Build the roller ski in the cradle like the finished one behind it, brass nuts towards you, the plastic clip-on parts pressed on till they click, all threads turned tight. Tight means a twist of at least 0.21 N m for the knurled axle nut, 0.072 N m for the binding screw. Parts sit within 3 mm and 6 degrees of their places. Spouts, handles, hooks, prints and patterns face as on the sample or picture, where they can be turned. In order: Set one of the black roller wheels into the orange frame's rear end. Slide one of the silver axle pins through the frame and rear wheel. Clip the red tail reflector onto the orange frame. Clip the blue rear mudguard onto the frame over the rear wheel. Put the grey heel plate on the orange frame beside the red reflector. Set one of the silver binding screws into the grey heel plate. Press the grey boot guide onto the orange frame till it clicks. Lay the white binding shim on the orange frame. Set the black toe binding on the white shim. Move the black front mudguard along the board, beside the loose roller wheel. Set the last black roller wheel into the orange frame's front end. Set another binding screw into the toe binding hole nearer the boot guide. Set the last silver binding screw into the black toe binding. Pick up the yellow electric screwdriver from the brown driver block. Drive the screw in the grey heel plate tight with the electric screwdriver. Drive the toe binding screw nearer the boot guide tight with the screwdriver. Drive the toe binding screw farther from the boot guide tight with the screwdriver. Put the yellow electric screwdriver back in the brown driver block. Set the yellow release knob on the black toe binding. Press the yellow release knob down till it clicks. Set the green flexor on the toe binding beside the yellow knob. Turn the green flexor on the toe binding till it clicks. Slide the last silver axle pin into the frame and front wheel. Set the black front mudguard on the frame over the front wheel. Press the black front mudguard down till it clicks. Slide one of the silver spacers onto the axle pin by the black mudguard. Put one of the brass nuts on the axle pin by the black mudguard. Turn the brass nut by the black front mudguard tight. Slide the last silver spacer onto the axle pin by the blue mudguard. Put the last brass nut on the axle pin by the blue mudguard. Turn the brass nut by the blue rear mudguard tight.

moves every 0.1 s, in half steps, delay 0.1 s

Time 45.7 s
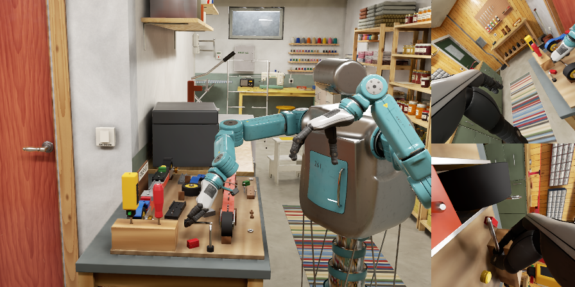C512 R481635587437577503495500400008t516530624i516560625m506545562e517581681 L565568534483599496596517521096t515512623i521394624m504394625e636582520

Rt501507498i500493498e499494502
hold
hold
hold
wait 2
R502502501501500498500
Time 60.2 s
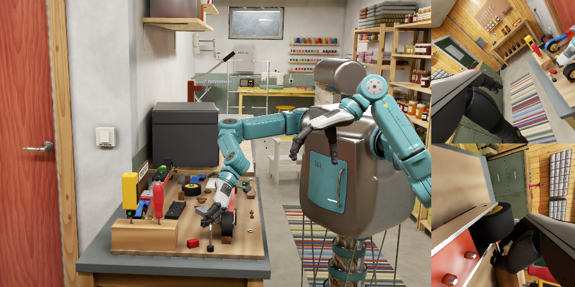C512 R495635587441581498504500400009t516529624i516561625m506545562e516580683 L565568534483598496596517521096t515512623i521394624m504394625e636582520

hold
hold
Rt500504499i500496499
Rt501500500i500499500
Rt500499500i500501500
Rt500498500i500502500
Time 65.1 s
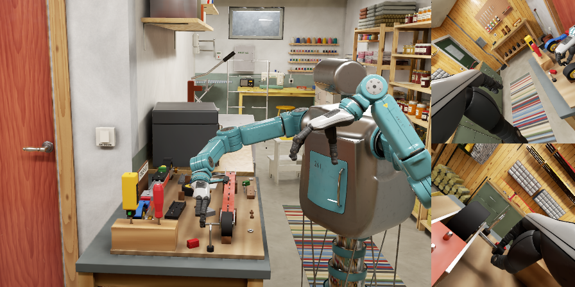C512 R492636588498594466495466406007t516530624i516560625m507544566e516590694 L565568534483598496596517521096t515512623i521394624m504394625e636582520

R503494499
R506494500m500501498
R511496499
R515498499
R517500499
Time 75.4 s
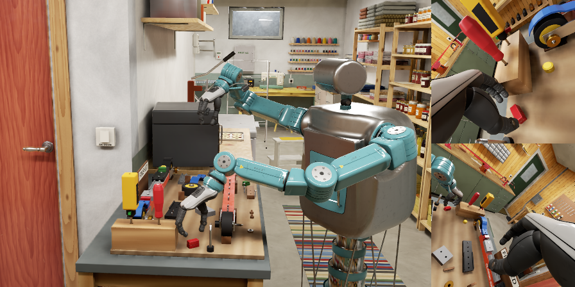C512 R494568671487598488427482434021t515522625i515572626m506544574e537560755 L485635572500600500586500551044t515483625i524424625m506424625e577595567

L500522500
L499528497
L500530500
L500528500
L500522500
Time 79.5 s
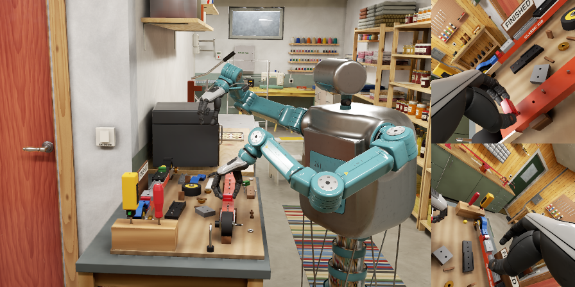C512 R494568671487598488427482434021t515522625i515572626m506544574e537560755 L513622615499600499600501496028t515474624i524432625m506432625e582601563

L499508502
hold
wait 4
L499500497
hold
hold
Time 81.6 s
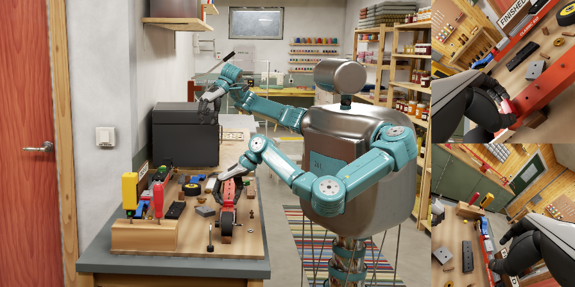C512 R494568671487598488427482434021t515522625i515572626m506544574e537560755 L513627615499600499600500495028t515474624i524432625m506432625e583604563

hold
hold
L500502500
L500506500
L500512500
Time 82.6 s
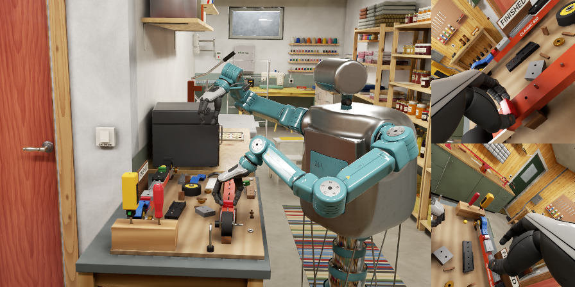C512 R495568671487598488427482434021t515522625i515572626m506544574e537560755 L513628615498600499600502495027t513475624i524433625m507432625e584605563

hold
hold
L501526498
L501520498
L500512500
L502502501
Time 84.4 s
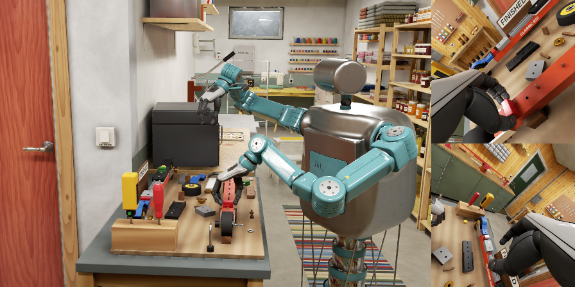C512 R494568671487598488427482434021t515522625i515572626m506544574e537560755 L513626615499600499600501495033t513478624i524430625m507429625e584605563

L500460500t501507500i500492500m500494500
L500450500t501505500i500494500
L500448500t502502500i500498500m499498500e485464499
L500456500t501500500e486464498
L500468500t501499500e491470495
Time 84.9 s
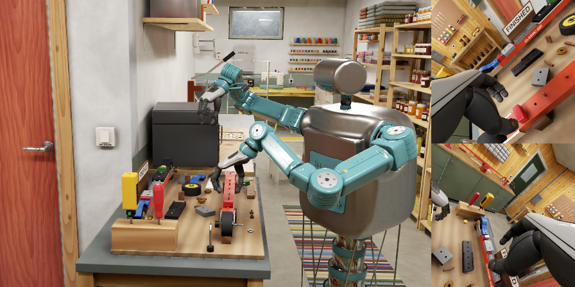C512 R494568671487598488427482434021t515522625i515572626m506544574e537560755 L513615615499600499600501495046t514484624i524423625m507423625e581599563

L500482500
L500494500
hold
hold
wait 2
B498497492
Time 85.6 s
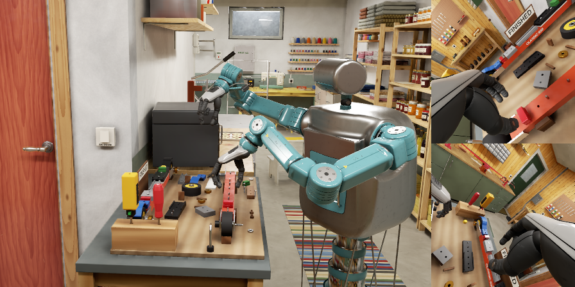C512 R494568671487598488427482434021t515522625i515572626m506544574e537560755 L513612615499600499600501495045t515483624i524423625m506423625e580595562

B493491479
B488484465
B483478452
B479474441
B476471433
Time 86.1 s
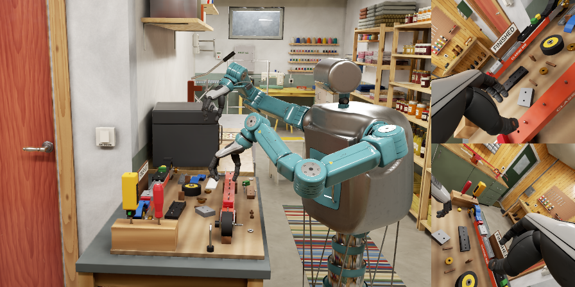C512 R499568697486598490420482443021t515522625i515572626m506544574e548560771 L511612639499600499598500482045t515483624i524423625m506423625e572595575

B475469429
B475469428
B475470430
B477472435
B480476444
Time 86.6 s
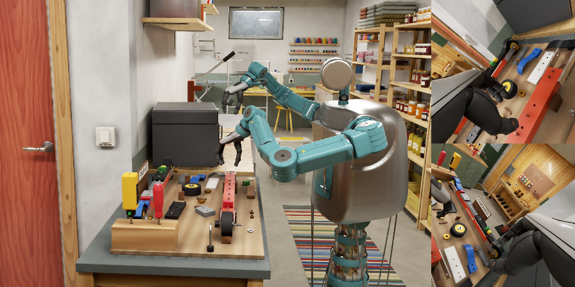C512 R521568752483598494408482466021t515522625i515572626m506544574e588560810 L517612692499600499590500457045t515483624i524423625m506423625e559595615

B485481455
B489486467
B494492482
L499500497 B498496492
B500494488
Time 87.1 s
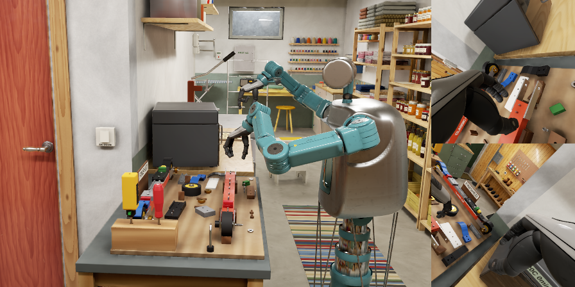C512 R537568776482598496404482479021t515522625i515572626m506544574e615560826 L525612717499600499584500446045t515483624i524423625m506423625e556595638

B499487475
B497478460
B495471447
R503500505 B494466438
B494464432
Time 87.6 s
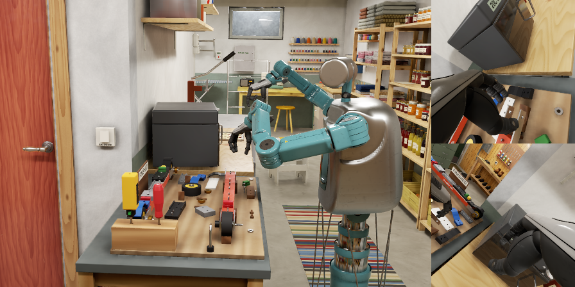C512 R551568800482598499402482492021t515522625i515572626m506544574e632560838 L532612744499600499576500434045t515483624i524423625m506423625e552595658

B494462429
B494462428
B494463431
B494467437
B495472446
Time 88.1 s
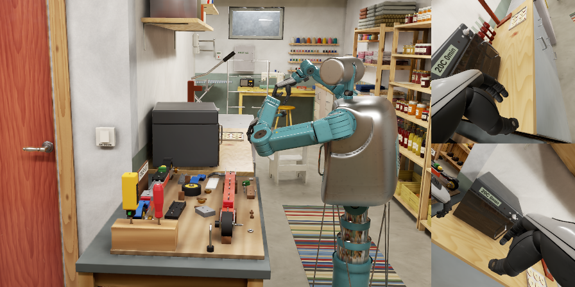C512 R589568843482598503403482518021t515522625i515572626m506544574e676560857 L555612793499600499556500417045t515483624i524423625m506423625e552595704

B496478458
B498484471
B499492485
hold
hold
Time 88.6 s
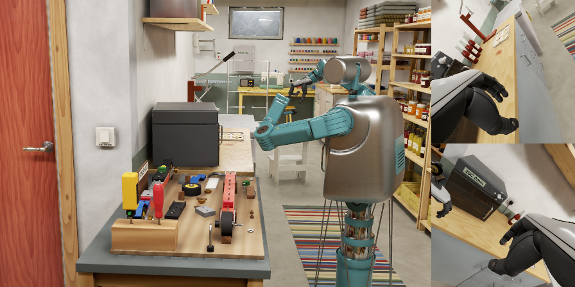C512 R609568858483598505406482530021t515522625i515572626m506544574e702560862 L570612812498600500545500411045t515483624i524423625m506423625e557595728

hold
hold
L500500500t500501500i500499500m500499500
L492502493499496502500t500505500i500496500m500496500
L483504488496490505500e490484492
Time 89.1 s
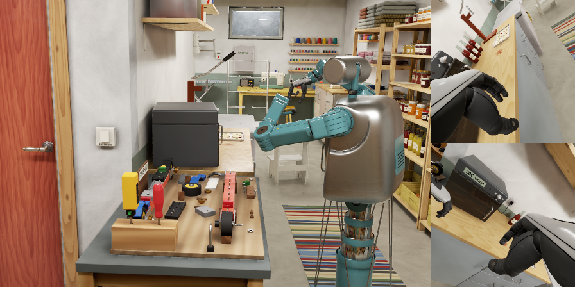C512 R608568857483598505406482530021t515522625i515572626m506544574e702560862 L569612811498600500546501411045t515483624i524423625m506423625e557595728

L468508477492480510500e483472488
L454510466489472513500e478464482
L447514462487468515500e480464483
L444514460487468515500e482464484
L444514460487466515500e483458486
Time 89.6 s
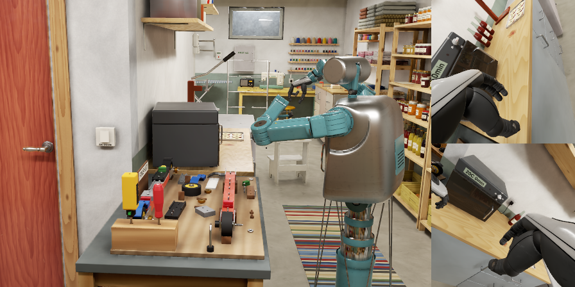C512 R608568857483598505406482530021t515522625i515572626m506544574e702560862 L558614803489599490564499423053t515487624i524419625m506419625e553588724

L444512460486466517500e485454487
L442512458486466517500e490460492
L444514460488468517500e494466494
L442516460489466515500e497478497
L442514460487466515500e499478502
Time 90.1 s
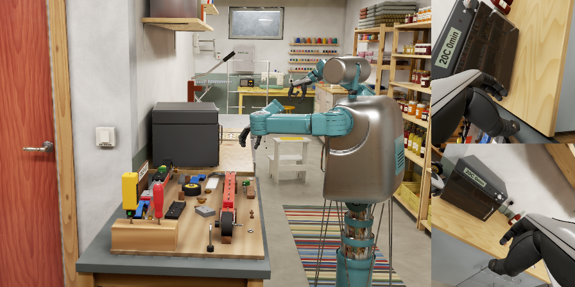C512 R608568857483598505406482530021t515522625i515572626m506544574e702560862 L543618792480595474584503446053t515487624i524419625m506419625e550578722

L442514460486468517500e501478504
L442512460489470515500e499488502
L440514457495474509500e494500487
L437516454503480503500
L434514451513490498500
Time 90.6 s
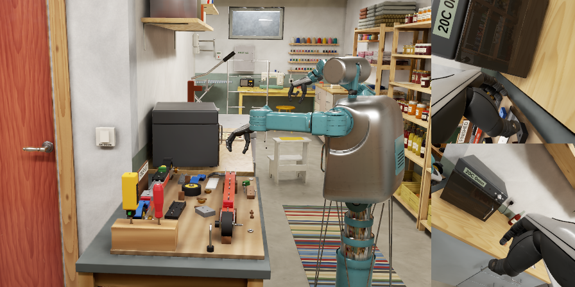C512 R609568857483598505406482530021t515522625i515572626m506544574e702560862 L527621781479590461595509470053t515487624i524419625m506419625e549574721

L435514447520498492500
L433512447523500489500
L433514448525500489500
L433514448527502490500
L431514446527502488500
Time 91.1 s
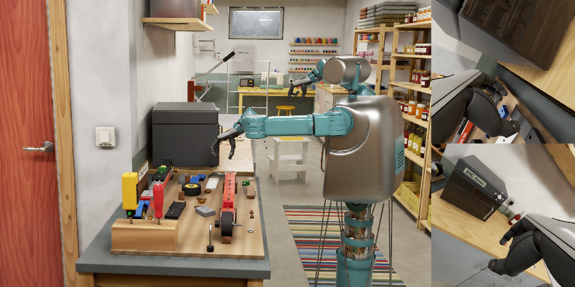C512 R608568857483598505406482530021t515522625i515572626m506544574e702560862 L509625768488597478596506474053t515487624i524419625m506419625e543578701

L431512446525502487500
L433514447525500489500
L433514448525500489500
L435518449525500489500
L447522457520500492500
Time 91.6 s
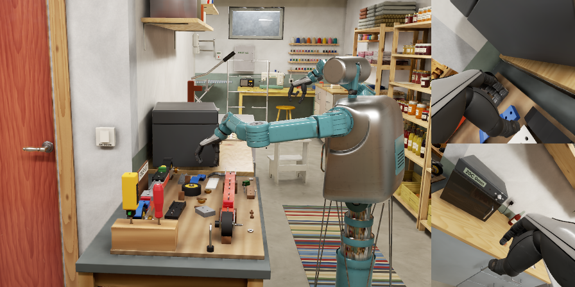C512 R609568857483598505406482530021t515522625i515572626m506544574e702560862 L492629755499600501597502474053t515487624i524419625m506419625e543582680

L461524470515500494500
L480522485
L494516494503500499500
L500510500
hold
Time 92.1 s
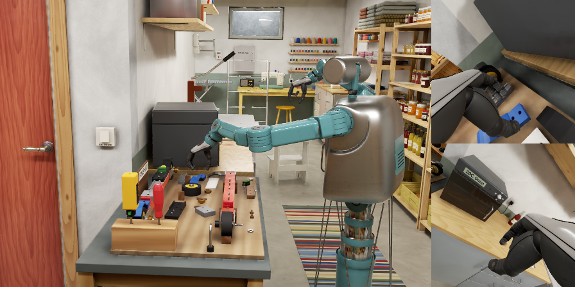C512 R608568857483598505406482530021t515522625i515572626m506544574e702560862 L485634749503599510597500474053t515487624i524419625m506419625e544585674

L500500500
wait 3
L502506501
L502512501
L502522501502502501500
L502528501
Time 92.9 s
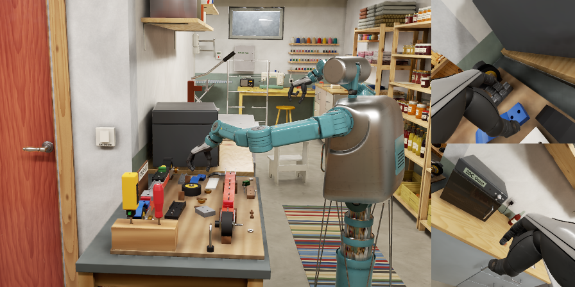C512 R608568857483598505406482530021t515522625i515572626m506544574e702560862 L485636749503599510597500474053t515487624i524419625m506419625e544585674

L503532499e500504500
L502530501e502506501
L500522500e501506503
L500514500
hold
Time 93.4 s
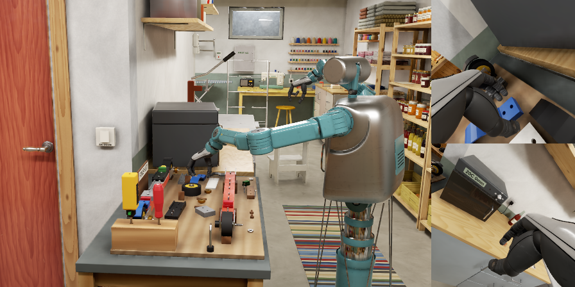C512 R608568857483598505406482530021t515522625i515572626m506544574e702560862 L486643750502599511596501473053t515487624i524419625m506419625e545588674

L500502500
Lt500496500i500503500m500503500
Lt500494500i500505500m500505500
hold
Lt500495500i500505500m500505500
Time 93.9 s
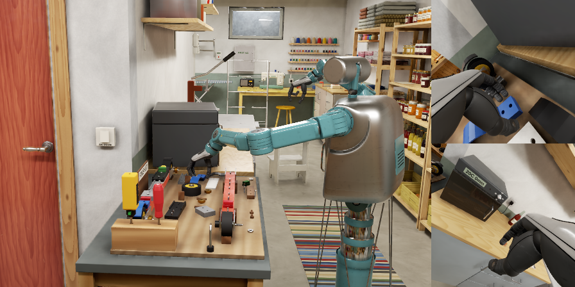C512 R608568857483598505406482530021t515522625i515572626m506544574e702560862 L486644749502599511596501474046t515484624i524423625m506423625e545588674

Lt500496500i500504500m500505500
Li500504500m500505500
Lt500497500i500504500m500505500
Lt500497500i500504500m500505500
Lt500496500m500505500
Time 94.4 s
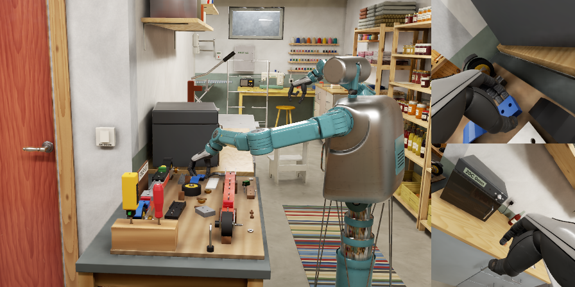C512 R608568857483598505406482530021t515522625i515572626m506544574e702560862 L486644749502599511596501474035t515479624i524429625m506429625e545588674

Lt500501500i500504500m501500500
Lt500493499i500502500m500503499
Lt502478494i499508498m500510496
Lt504465488i498514496m499517493
Lt504463486i498517495m499519492
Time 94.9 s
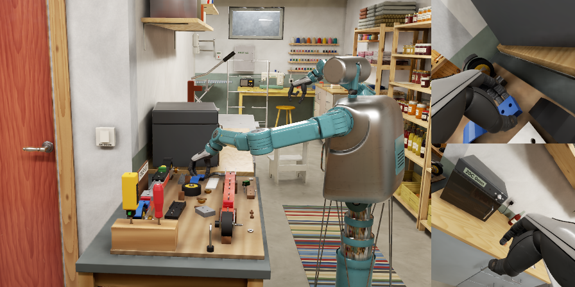C512 R608568857483598505406482530021t515522625i515572626m506544574e702560862 L486644749502599511596501474031t515477624i524431625m506431625e545588674

Lt504463486i498519495m499520492
Li498519494
hold
Lt504463485
hold
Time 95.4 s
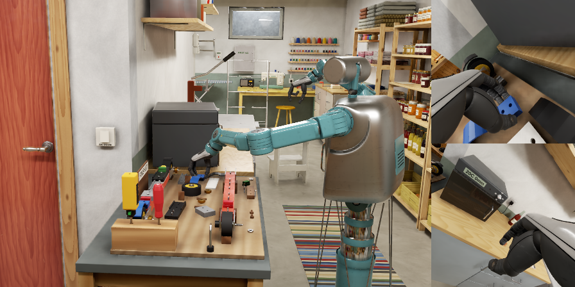C512 R608568857483598505406482530021t515522625i515572626m506544574e702560862 L486644749502599511596501474030t515477624i524432625m507432625e545588674

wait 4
L501500498
hold
hold
hold
L500492500
L500480500
L501458498
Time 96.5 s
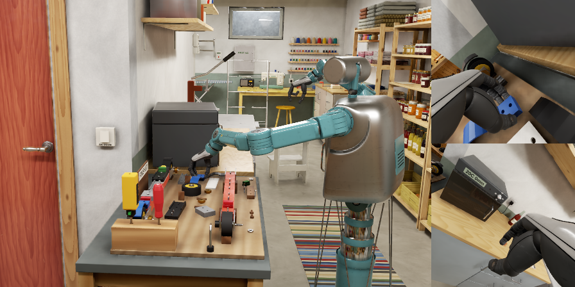C512 R608568857483598505406482530021t515522625i515572626m506544574e702560862 L486643749502599511596501474030t515476624i524432625m507432625e545588674

L502442492
L506440470498498499500
L510450444
L514466418498496499500
L520480401498496499500
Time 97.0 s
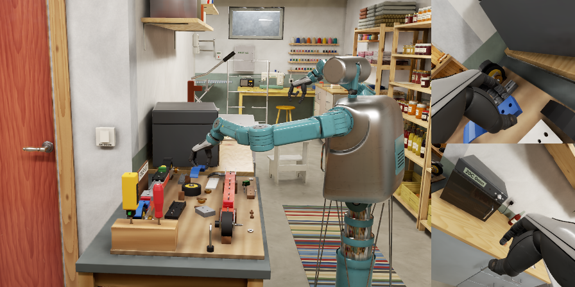C512 R608568857483598505406482530021t515522625i515572626m506544574e702560862 L487630743502599510597500475030t515476624i524432625m507432625e545583668

L521488391498496499500
L519488390498496499500
L521488391498496499500
L521490391498496499500
L521490391498496499500
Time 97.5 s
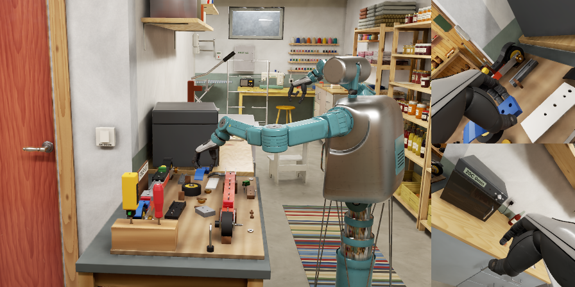C512 R608568857483598505406482530021t515522625i515572626m506544574e702560862 L492626715502600509598500478030t515476624i524432625m507432625e556578644

L519488390496496499500
L519488390496496499500
L521488391497494501500
L521488391497494501500
L521488391498496499500e566480459
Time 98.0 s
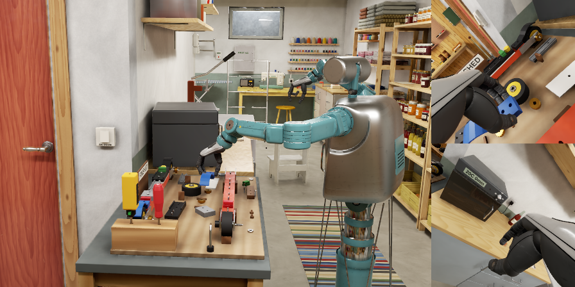C512 R608568857483598505406482530021t515522625i515572626m506544574e702560862 L497623686501600507598500482030t515476624i524432625m507432625e573571627

L519488390498496499500e566484465
L519488390498496499500e565488469
L521488391496496499500e563482474
L519488390496494501500e559482479
L519490390e554488484
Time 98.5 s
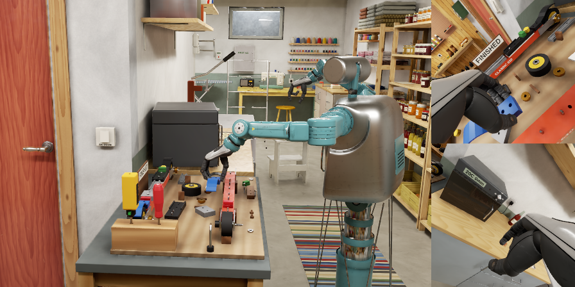C512 R608568857483598505406482530021t515522625i515572626m506544574e702560862 L503620658501600505599500486030t515476624i524432625m507432625e591566618

L518488392498496499500e549494486
L521488391498496499500e545496490
L521488391497494501500e539500492
L519488390496494501500
L518490392
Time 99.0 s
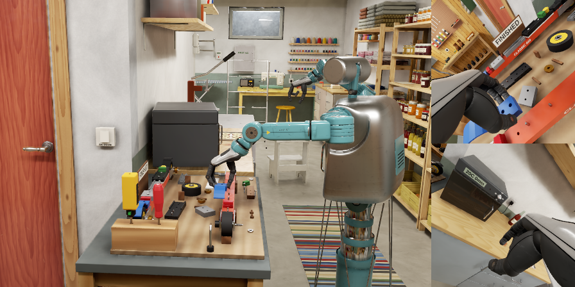C512 R609568857483598505406482530021t515522625i515572626m506544574e702560862 L508617629500600503600500491030t515476624i524432625m507432625e603565614

L519500405498496499500
L515512423
L510530451498498499500
L504542476
L500538494
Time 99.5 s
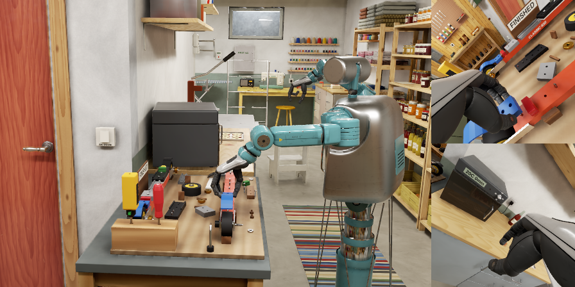C512 R609568857483598505406482530021t515522625i515572626m506544574e702560862 L512619606500600501600500494030t515476624i524432625m507432625e607567613

L500524500
L499510502
hold
L500500500t505463485
hold
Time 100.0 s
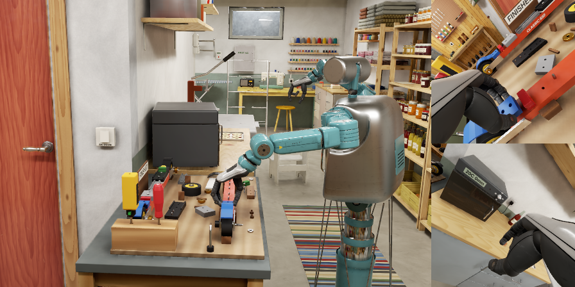C512 R609568857483598505406482530021t515522625i515572626m506544574e702560862 L512625605500600501600500494030t515476624i524432625m507432625e606568613

hold
L500498500499500502500
hold
L502500501
L501504503497500501500
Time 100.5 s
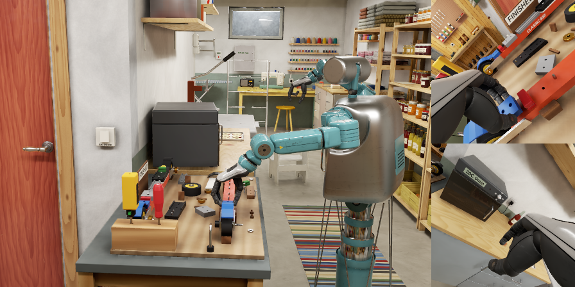C512 R608568857483598505406482530021t515522625i515572626m506544574e702560862 L512624605499600501600501494030t516476624i524432625m507432625e607568613

L499508502
L500512500
L500512500
L500508500
hold
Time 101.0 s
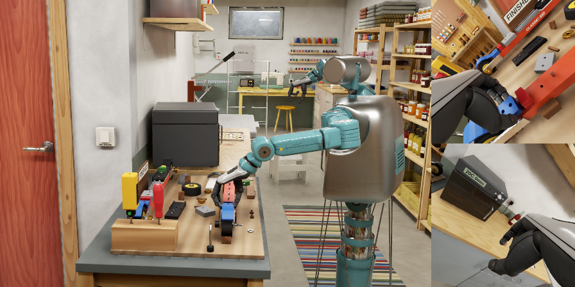C512 R608568857483598505406482530021t515522625i515572626m506544574e702560862 L513627606499600500600501494030t516476624i524432625m507432625e607568613

hold
L500504500
L500508500
L500514500
L500520500
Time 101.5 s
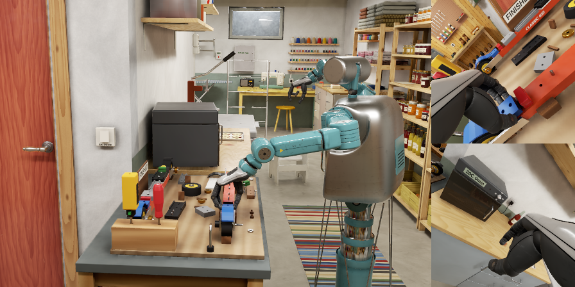C512 R609568857483598505406482530021t515522625i515572626m506544574e702560862 L512628606498600500600502494030t516476624i524432625m507432625e607568613

L500526500
L500532500
L500536500
L501536498
L503536499
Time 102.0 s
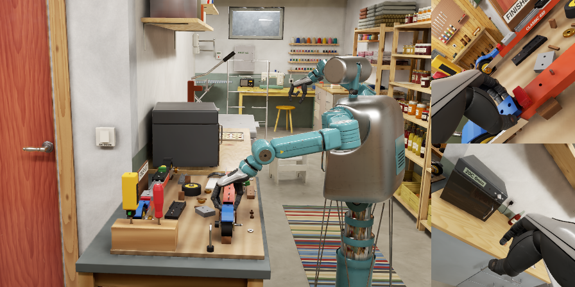C512 R609569857483598505406482530021t515522625i515572626m506544574e702560862 L512629606497600500600503494029t516477624i524433624m507433624e607569613

L502532501
L502528501
L502520501
L502510501
L503500499
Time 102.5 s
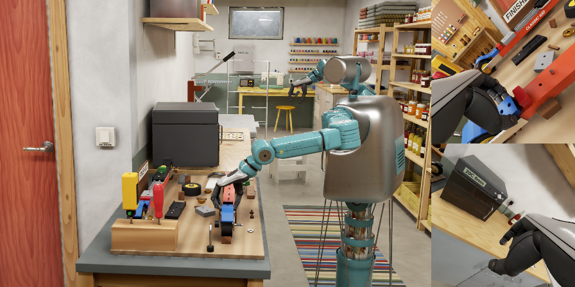C512 R609569857483598505406482530021t515522625i515572626m506544574e702560862 L512629606498600499600502494030t516477624i524433624m507433624e606569613

L502494501
L502492501
L502492501
hold
hold
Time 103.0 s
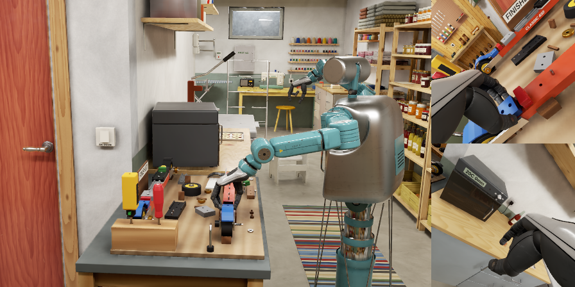C512 R608568857483598506406482530021t515522625i515572626m506544574e702560862 L512628606499600500600501494030t516477624i524432625m507433625e607568613

L502498501t501480495i499509498m499509497
L502502501t499500500i500501500m500501500
Lt500501500i500499500m500499500
Lt500501500i500498500m500499500
Lt500501500i500498500m500498500
Lt500502500i500498500m500498500
Lt500507500i500492500m500492500
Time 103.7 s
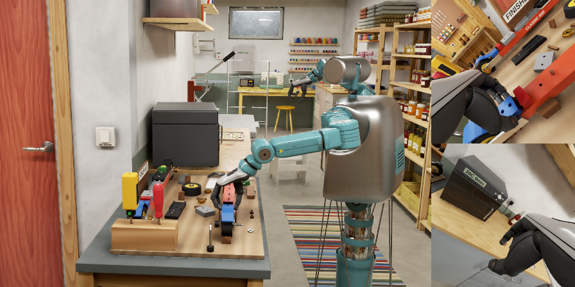C512 R608568857483598505406482530021t515522625i515572626m506544574e702560862 L512628606498600500600502494035t516480624i525429625m506430625e607568613

Lt500505500i499492500m500491500
Lt500503500i499494500m500494500
Li499499500m500499500
L500496500i500501500
L500486500
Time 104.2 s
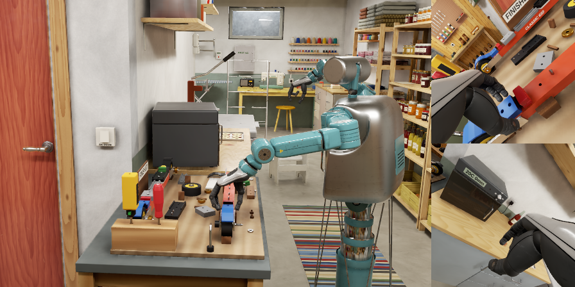C512 R608568857483598505406482530021t515522625i515572626m506544574e702560862 L513628606499600500600501494048t516485624i524422625m506422625e607568613

L499472502t500499500
L499458504500498500500
L494458513500492500500
L484470530500484500500e493486502
L471490549501476498500t500506500i500494500m500494500
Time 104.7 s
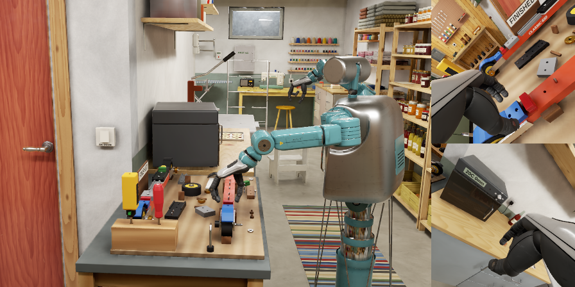C512 R609568857483598505406482530021t515522625i515572626m506544574e702560862 L512620607499600499600501496046t516484624i524423625m506423625e607566613

L462506563501466498500t500509500i500491500m500490500
L459516573500462500500m500491500
L457520579502460501500
L458520577502460501500
L456518576499460502500
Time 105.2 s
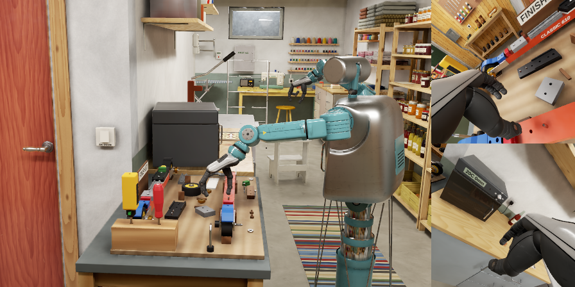C512 R609568857483598506406482530021t515522625i515572626m506544574e702560862 L503621623500600500597500525063t515492624i524414625m506414625e597562616

L460522571499462502500
L465530562502466501500
L476540542502476501500
L486548523500486500500
L495544509
